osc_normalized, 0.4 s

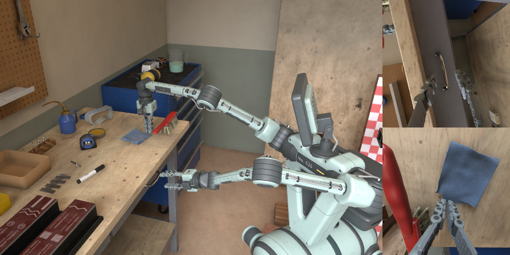R 492 -697 181, -6 -11 -99, 59 -81 5, 5. L 522 -411 64, 50 -80 -33, -24 24 -94, 45. Camera 979 731 926, -40 -80 -44, -89 45 0

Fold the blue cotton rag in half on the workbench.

[0.047, -0.018, 0.056, -0.023, 0.159, 0.111, 0.64, 0.000, 0.000, 0.000, 0.000, 0.000, 0.000, 0.22]
